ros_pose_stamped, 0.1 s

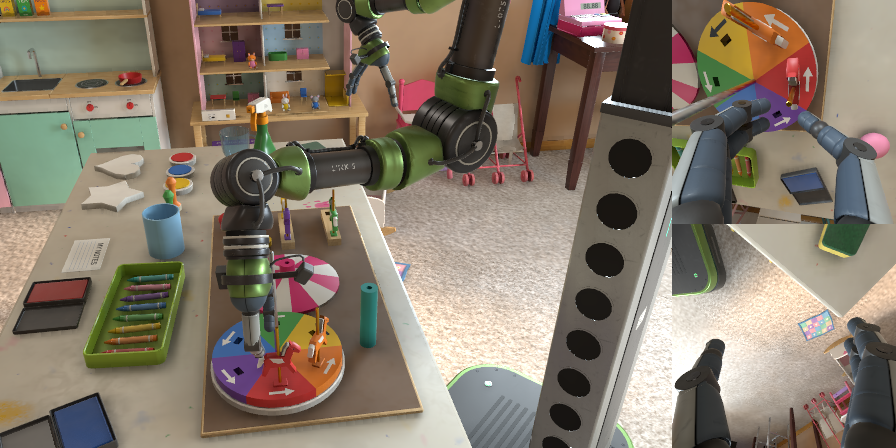R 650 -240 176, 2 0 -100, 100 0 2, 126, tips 0 -75 146, 12 74 147, -12 74 147. L 195 622 129, 7 -14 -99, -64 75 -16, 29, tips 0 24 145, 12 -22 146, -12 -23 147. Base. Camera -336 1076 707, 56 -66 -50, -76 -65 0
right_pose: {position: {x: 0.6501, y: -0.2395, z: 0.1763}, orientation: {x: 0.707, y: 0.707, z: 0.006, w: 0.007}}
right_gripper: {position: 0.1261}
right_thumb: {thumb_x: 0.0000, thumb_y: -0.0748, thumb_z: 0.1456}
right_index: {index_x: 0.0115, index_y: 0.0736, index_z: 0.1467}
right_middle: {middle_x: -0.0115, middle_y: 0.0736, middle_z: 0.1467}
left_pose: {position: {x: 0.1948, y: 0.6218, z: 0.1292}, orientation: {x: -0.345, y: 0.935, z: -0.080, w: 0.009}}
left_gripper: {position: 0.0291}
left_thumb: {thumb_x: 0.0000, thumb_y: 0.0238, thumb_z: 0.1452}
left_index: {index_x: 0.0115, index_y: -0.0223, index_z: 0.1461}
left_middle: {middle_x: -0.0115, middle_y: -0.0225, middle_z: 0.1465}
base: {forward: 0.0000, left: 0.0000, turn_left: 0.000}

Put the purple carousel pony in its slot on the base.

right_pose: {position: {x: 0.6505, y: -0.2389, z: 0.1763}, orientation: {x: 0.707, y: 0.707, z: 0.005, w: 0.007}}
left_pose: {position: {x: 0.2397, y: 0.6205, z: 0.1583}, orientation: {x: -0.247, y: 0.964, z: -0.099, w: -0.028}}
left_gripper: {position: 0.0306}
left_thumb: {thumb_x: 0.0000, thumb_y: 0.0240, thumb_z: 0.1455}
left_index: {index_x: 0.0115, index_y: -0.0229, index_z: 0.1461}
left_middle: {middle_x: -0.0115, middle_y: -0.0229, middle_z: 0.1465}
base: {forward: -0.0001, left: 0.0000, turn_left: 0.000}
